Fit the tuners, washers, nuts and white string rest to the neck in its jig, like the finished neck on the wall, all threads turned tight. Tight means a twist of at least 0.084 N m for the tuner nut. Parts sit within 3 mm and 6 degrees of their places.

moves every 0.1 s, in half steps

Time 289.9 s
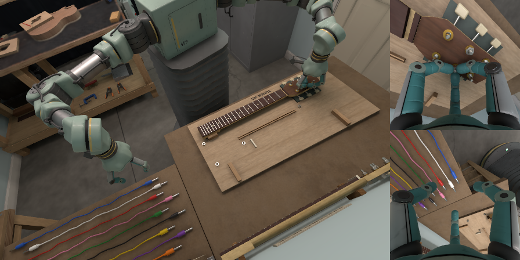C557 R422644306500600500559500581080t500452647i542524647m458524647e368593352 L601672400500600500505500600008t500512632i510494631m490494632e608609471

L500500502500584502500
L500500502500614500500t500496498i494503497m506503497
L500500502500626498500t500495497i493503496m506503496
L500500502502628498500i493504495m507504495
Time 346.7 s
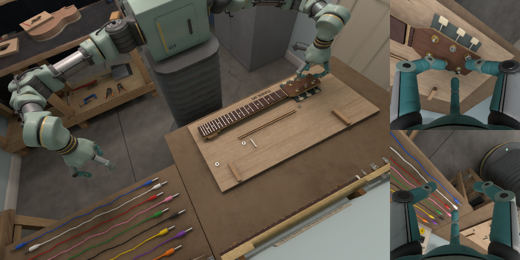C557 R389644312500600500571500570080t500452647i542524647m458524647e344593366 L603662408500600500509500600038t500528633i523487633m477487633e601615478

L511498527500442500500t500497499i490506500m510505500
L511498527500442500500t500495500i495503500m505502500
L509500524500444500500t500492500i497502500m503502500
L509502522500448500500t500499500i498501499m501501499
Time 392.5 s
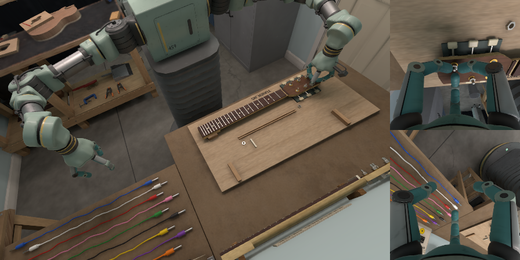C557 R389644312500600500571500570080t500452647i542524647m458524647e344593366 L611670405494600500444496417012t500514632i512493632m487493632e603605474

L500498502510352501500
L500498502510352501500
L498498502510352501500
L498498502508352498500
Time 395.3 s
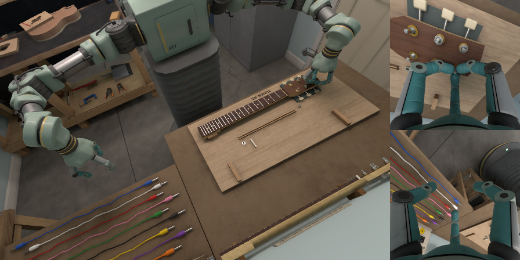C557 R389644312500600500571500570080t500452647i542524647m458524647e344593366 L611672405494600500542503591008t500512632i510495632m489493632e602613474

L500500502490648501500
L500500502490650501500t500496498i495502497m506504497
L500502500490648499500
L498502500490648499500t500495498i494503496m507505496
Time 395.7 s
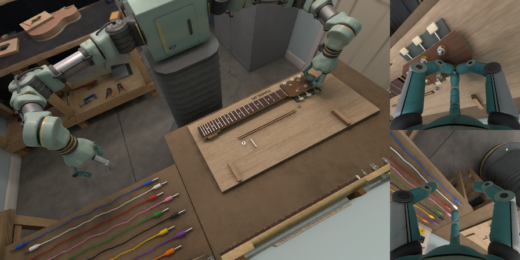C557 R389644312500600500571500570080t500452647i542524647m458524647e344593366 L611672405493600500596507526008t500512632i510495632m489493632e603610474

L498502500490648499500t500494497i493504495m507505494
L498502500490650501500i492504495m508506494
L498502500490650501500
L498502502490648501500
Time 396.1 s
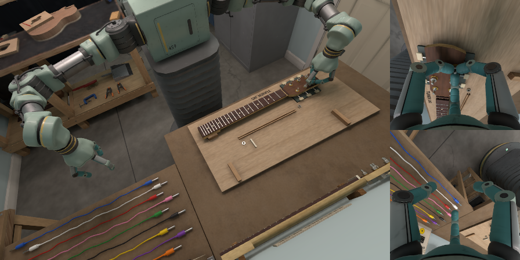C557 R389644312500600500571500570080t500452647i542524647m458524647e344593366 L611672405493600500582506443008t500512632i510495632m489494633e603608474

L496502502488648501500
L496502502488648501500
L496502502488650501500
L496502502488648501500
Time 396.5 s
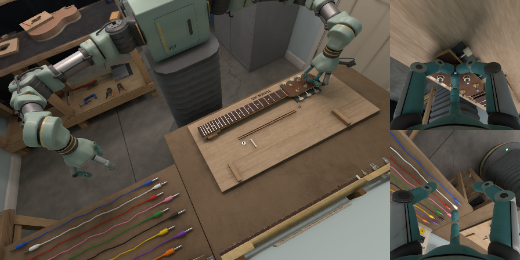C557 R389644312500600500571500570080t500452647i542524647m458524647e344593366 L611672405493600500510500400008t500512632i510495632m489494633e603606474

L496502502490648501500
L496502502488648501500
L496502502488650501500
L496502502488648501500
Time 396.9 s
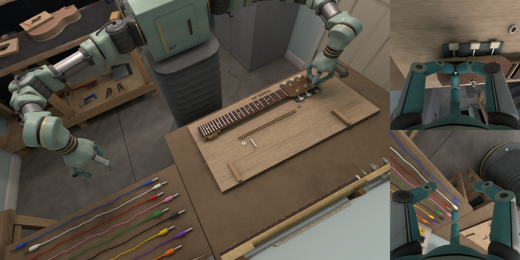C557 R389644312500600500571500570080t500452647i542524647m458524647e344593366 L611672404492600500431494428008t500512633i510495632m489494632e603605474

L496502502488648501500
L496502502488648501500
L498502504488648501500
L498502504488648501500
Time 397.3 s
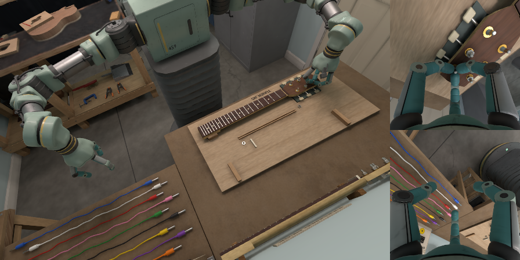C557 R389644312500600500571500570080t500452647i542524647m458524647e344593366 L611672404491600500401491506008t500512633i510495632m489494632e604604473

L498502504488648501500
L498502502488640501500
L498502502490600501500
L498502502494554500500
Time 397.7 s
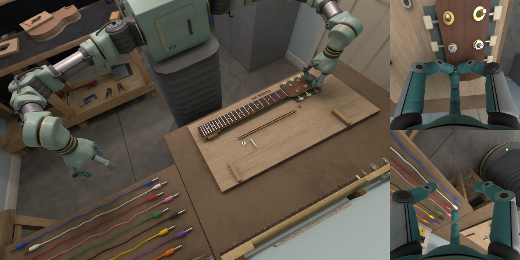C557 R389644312500600500571500570080t500452647i542524647m458524647e344593366 L611672404491600500430494571008t500512633i510495633m489494632e604603473

hold
L498502502500506500500
hold
hold
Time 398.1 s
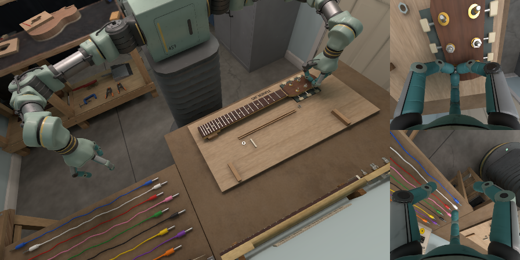C557 R389644312500600500571500570080t500452647i542524647m458524647e344593366 L611672404491600500433494574008t500512633i510495633m489494632e604603473

hold
L498500502t500495496i493503495m506505495
L498496502500492500500t500498499i498501499m502502499
L498492502504452500500t500501500i501500500m499500500e500494498
L498488502508404500500t500502500i502499500m498499500
L498488502512368501500t500503500
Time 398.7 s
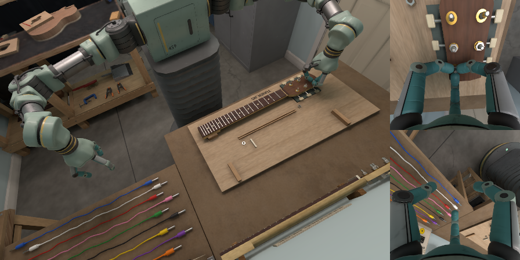C557 R389644312500600500571500570080t500452647i542524647m458524647e344593366 L611671404491600500418493557009t500512633i511495633m489494632e604602473

L498492504514356501500i502498500
L500496504514354501500
L500496502514354499500
L500498502512352499500
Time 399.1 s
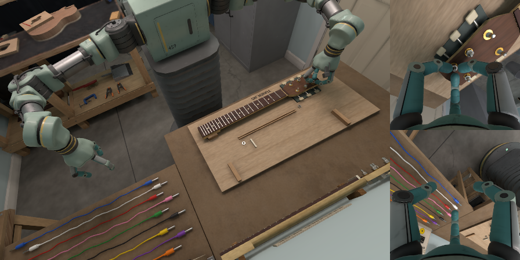C557 R389644312500600500571500570080t500452647i542524647m458524647e344593366 L611671405491600500403491476013t500515633i512493633m487493632e604603474

L500498500512352499500
L500498502512352501500
L498496502514352501500
L498496502514352501500
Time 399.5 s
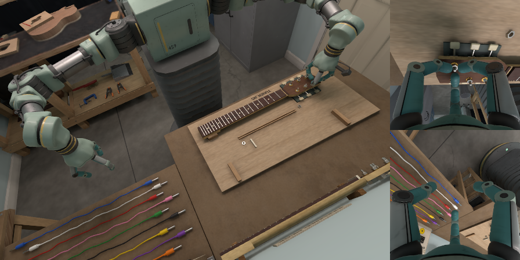C557 R389644312500600500571500570080t500452647i542524647m458524647e344593366 L611670405491600500457496410013t500515633i512493633m487493632e603605474

L498498502514352499500
L500498502514352499500
L500498502514354499500
L500498502512354501500
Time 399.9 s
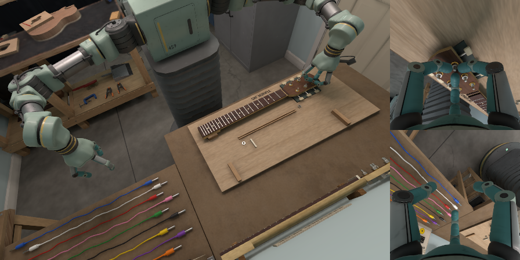C557 R389644312500600500571500570080t500452647i542524647m458524647e344593366 L611670405491600500541504409013t500515633i512493633m487493632e603606474

L498498502512352501500
L498498502512352501500
L500498502514352499500
L500498502514352499500e500504492
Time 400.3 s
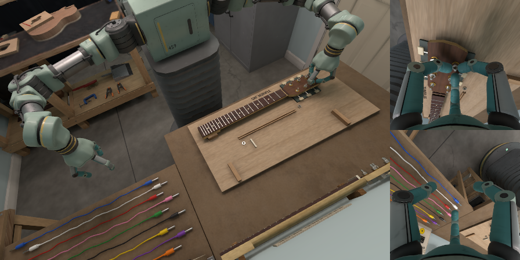C557 R389644312500600500571500570080t500452647i542524647m458524647e344593366 L611671405491600500596509473013t500515633i512493633m487493632e603608474

L500498502514352501500
L498498502514352501500
L498496502514352501500
L498500502514354501500
